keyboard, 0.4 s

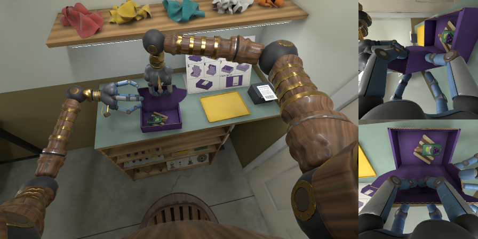R -93 608 561, -2 99 10, -80 -8 60, 12, tips 0 -16 176, 15 -2 176, -1 15 177, -15 1 177. L -205 632 536, 96 24 14, -8 71 -70, 61, tips 0 39 179, 52 -1 180, 1 -41 179, -41 1 178. Base. Head -7 57. Camera 1644, 0 84 54, 100 0 0

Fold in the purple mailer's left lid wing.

R> d1 r3 s1 i1 q1 z47 thumb 0 -19 1 index 19 2 2 middle 0 20 0 ring -18 -1 0 L> a51 r1 s5 i1 j1 x4 thumb 0 -1 0 index 0 -1 0 middle 0 3 0
